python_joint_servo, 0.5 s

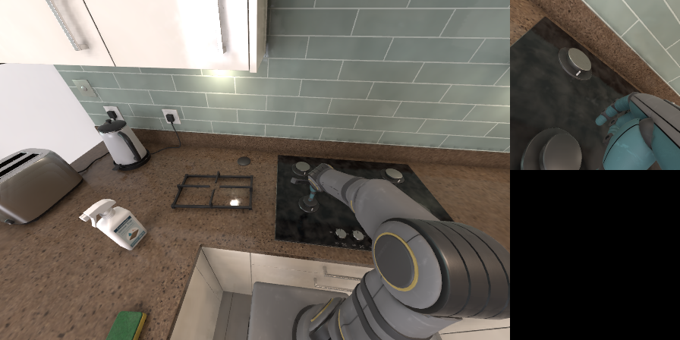R joints 49 5 53 121 -44 28 60, 485 -15 86, 0 0 -100, 92 -39 0, 44, tips 12 1 101, 13 78 102, 5 36 62. Torso joints 552. Base. Head 6 43. Camera 22 168 620, 73 8 -68, 11 -99 0
arm.servo_j([0.858, 0.091, 0.926, 2.119, -0.770, 0.489, 1.053])
arm.gripper.move(0.044)
arm.move_thumb(0.012, 0.001, 0.101)
arm.move_index(0.013, 0.078, 0.102)
arm.move_middle(0.005, 0.036, 0.062)
torso.move(0.552)
base.move(0.000, 0.000, 0.000)
head.move(0.111, 0.750)

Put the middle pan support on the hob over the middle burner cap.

arm.servo_j([0.863, 0.088, 0.928, 2.118, -0.756, 0.487, 1.039])
arm.gripper.move(0.035)
arm.move_thumb(0.048, 0.026, 0.098)
arm.move_index(0.016, 0.097, 0.098)
arm.move_middle(0.004, 0.050, 0.088)
